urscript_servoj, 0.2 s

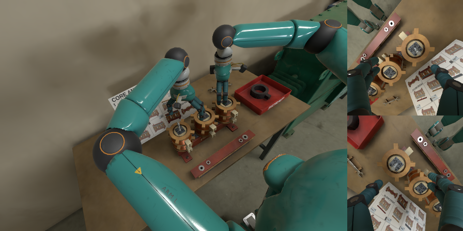R joints 107 48 -69 86 100 -99 -77, 511 -102 263, -5 -2 -100, -75 66 2, 96, tips 0 -57 146, 12 56 147, -12 56 147. L joints 113 47 -79 84 106 -93 -76, 510 84 263, -6 1 -100, 74 67 -3, 111, tips 0 65 145, 12 -63 147, -12 -63 147. Torso joints 452. Base. Camera 153 271 755, 60 -22 -77, -52 -84 -16
servoj([1.8619, 0.8416, -1.2058, 1.4991, 1.7455, -1.7335, -1.3389]) # right
rq_move(60) # right
set_thumb([0.000, -0.057, 0.146]) # right
set_index([0.012, 0.056, 0.147]) # right
set_middle([-0.012, 0.056, 0.147]) # right
servoj([1.9782, 0.8225, -1.3788, 1.4667, 1.8574, -1.6314, -1.3335]) # left
rq_move(32) # left
set_thumb([0.000, 0.065, 0.145]) # left
set_index([0.012, -0.063, 0.147]) # left
set_middle([-0.012, -0.063, 0.147]) # left
set_torso([0.452])
set_base([0.000, 0.000, 0.0000])

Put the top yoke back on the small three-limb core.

servoj([1.8415, 0.8964, -1.1847, 1.6675, 1.7666, -1.7219, -1.2263]) # right
rq_move(59) # right
set_middle([-0.012, 0.057, 0.147]) # right
servoj([1.9760, 0.8806, -1.3688, 1.6373, 1.8712, -1.6067, -1.2222]) # left
rq_move(52) # left
set_thumb([0.000, 0.060, 0.145]) # left
set_index([0.012, -0.059, 0.147]) # left
set_middle([-0.012, -0.059, 0.147]) # left
